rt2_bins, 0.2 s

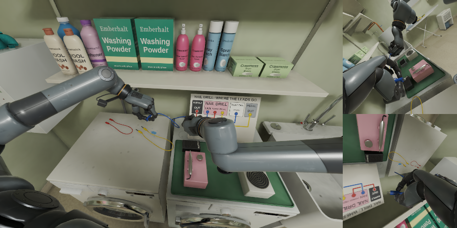R 536 43 336, 98 1 -20, -14 73 -67, 0, tips 19 41 122, 25 63 123, 6 44 75, -13 40 67. L 481 242 318, 4 -19 -98, -21 96 -19, 1, tips 17 -33 107, 25 -55 108, 6 -45 64, -14 -43 56. Base. Camera 130 27 703, 71 23 -66, 31 -95 0

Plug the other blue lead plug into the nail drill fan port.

0 128 122 121 164 159 90 255 128 128 128 128 128 128 128 128 128 128 128 128 128 128 128 128 128 128 255 128 128 128 128 128 128 128 128 128 128 128 128 128 128 128
